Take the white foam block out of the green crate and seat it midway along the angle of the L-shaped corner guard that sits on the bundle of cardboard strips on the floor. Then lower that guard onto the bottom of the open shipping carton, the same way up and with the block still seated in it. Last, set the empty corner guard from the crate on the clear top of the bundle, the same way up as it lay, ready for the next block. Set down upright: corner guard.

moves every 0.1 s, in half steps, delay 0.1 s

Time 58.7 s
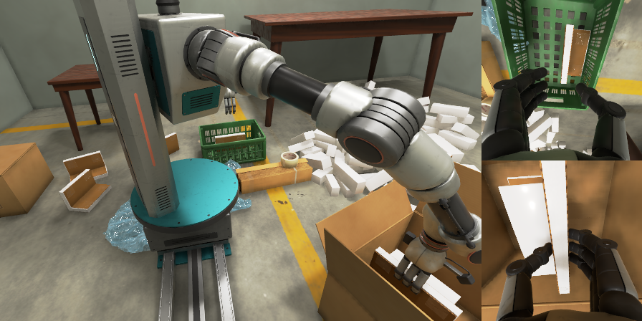C533 R614666348500600499414500449019t500480645i523517646m500516646r477516647e557546342 L479644619500600499480500598045t500532644i523469646m500469646r477469647e402559601

R499586502
R499592502
R500588500
R498568499
R498548499
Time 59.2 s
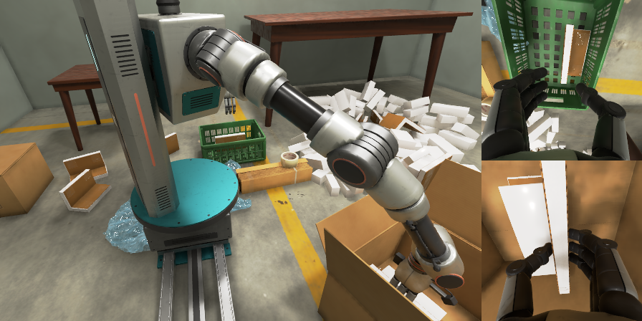C533 R614688349500600500414500449019t500480645i523517646m500516646r477516647e558566353 L479644619499600499480500598045t500532644i523469646m500469646r477469647e402559601

R501534498
R500528500
R502516501
hold
hold
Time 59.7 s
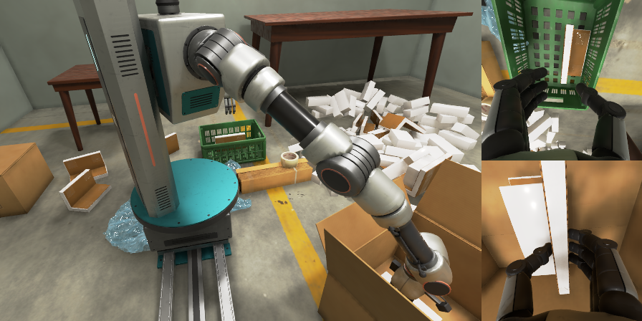C533 R614695349501600500414501449019t500479645i523517646m500516646r477516646e556577359 L479644619500600499480501598045t500532644i523469646m500469646r477469647e402559601

hold
R497504501t500512496i500494498m500494498r500493498
R497500501t500501500i500499500m500499500r500499500
Rt500499500i500501500m500501500r500501500
R498498499t500499500i500502500m500502500r500502500
R500482500t500499500i500503500m500503500r500502500
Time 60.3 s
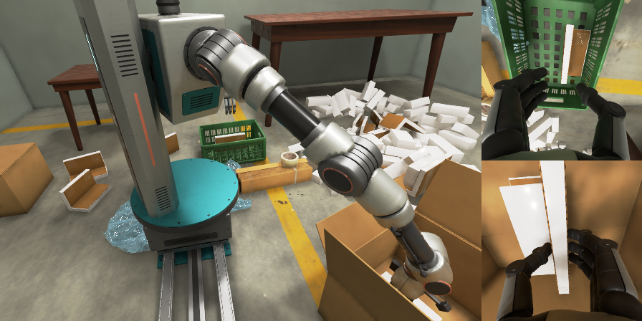C533 R614694349501600500414501449022t500477645i523517647m500517647r477517647e556576358 L479644619500600499480500598045t500532644i523469646m500469646r477469647e402559601

R500464500t500498500i500503500m500503500r500503500
R500446500t500492499i500509500m500509500r500510500
R500434500t500491500i500510500m500510500r500511500
R500416500t500494500m500509500
R501400498t500497500
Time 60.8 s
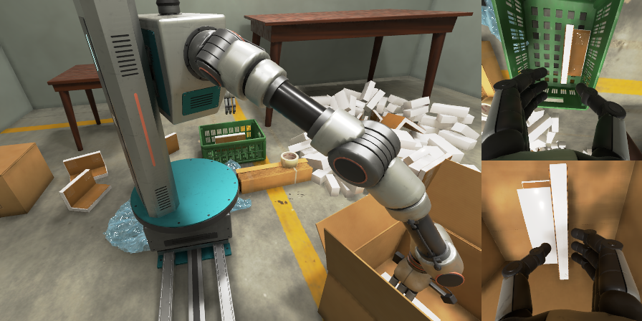C533 R614684349502600499414501449036t500472645i523525647m500525647r477525647e558562351 L479644619500600499480500598045t500532644i523469646m500469646r477469647e402559601

R501392498
R500392500i500501500 L499504502
R500392500 L500520504
R501390498 L502540505501500498500
R501390498 L502566510503502499500
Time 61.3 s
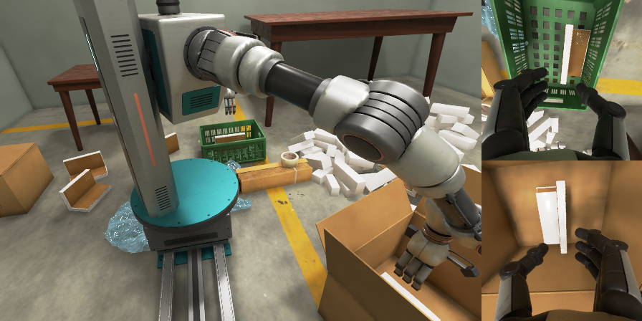C533 R614655349502600499414501449043t500469645i523530647m500530647r477530647e553541337 L479646620500600499480501598045t500532644i523469646m500469646r477469647e403560601

R500392500 L501586512
R500398500 L501592507e530536486
R501406498 L499586502
R501430498 L500566500
R502454501e487498491 L500548500
